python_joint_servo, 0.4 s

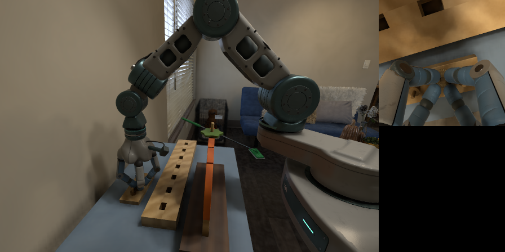R joints 47 -51 40 102 0 38 -22, 574 -99 35, 1 0 -100, 90 44 1, 14, tips 0 -16 154, 18 0 155, 0 17 155, -15 0 154. Torso joints 589. Base. Camera 374 371 405, 9 -94 -34, -100 -10 1
arm.servo_j([0.828, -0.888, 0.693, 1.780, 0.003, 0.660, -0.392])
arm.gripper.move(0.014)
arm.move_thumb(0.000, -0.016, 0.154)
arm.move_index(0.018, 0.000, 0.155)
arm.move_middle(0.000, 0.017, 0.155)
arm.move_ring(-0.015, 0.000, 0.154)
torso.move(0.589)
base.move(0.000, 0.000, 0.000)

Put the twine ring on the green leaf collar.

arm.servo_j([0.829, -0.888, 0.654, 1.788, 0.005, 0.693, -0.393])
arm.gripper.move(0.000)
arm.move_thumb(0.000, -0.004, 0.148)
arm.move_index(-0.004, 0.000, 0.143)
arm.move_middle(0.000, -0.003, 0.143)
arm.move_ring(0.004, 0.000, 0.143)
